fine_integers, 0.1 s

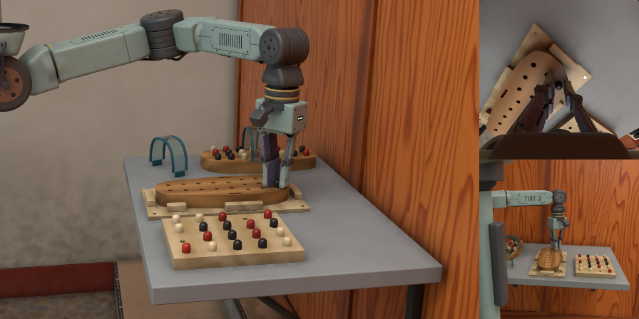R 759 -195 55, 0 -1 -100, 69 -72 0, 16. Camera 483 -1427 465, 15 95 -29, 99 -15 3
75875,-19488,5477,29098,11719,-45,1627

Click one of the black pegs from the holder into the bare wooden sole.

75871,-19482,5426,29108,11724,-56,2585
